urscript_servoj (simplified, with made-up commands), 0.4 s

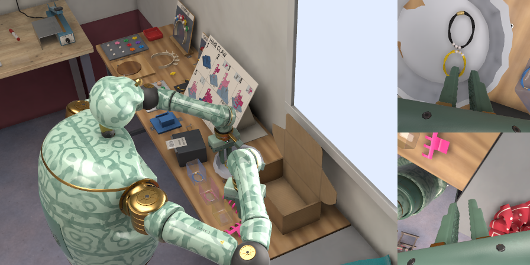R joints 98 72 -75 135 143 -124 69, 350 -286 223, -1 0 -100, 62 -79 -1, 16. L joints 79 25 -84 81 105 -103 -9, 537 123 38, 0 1 -100, -99 13 0, 16. Torso joints 296. Base. Camera -261 -1221 1479, 35 68 -64, 85 -51 -8
right: servoj([1.7035, 1.2520, -1.3176, 2.3544, 2.4896, -2.1588, 1.2028])
right: rq_move(218)
left: servoj([1.3865, 0.4282, -1.4637, 1.4221, 1.8288, -1.8042, -0.1512])
left: rq_move(218)
set_torso([0.296])
set_base([0.000, 0.000, 0.0000])

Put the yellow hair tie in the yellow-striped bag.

left: servoj([1.3381, 0.4107, -1.4646, 1.3773, 1.7682, -1.7559, -0.1964])
left: rq_move(227)
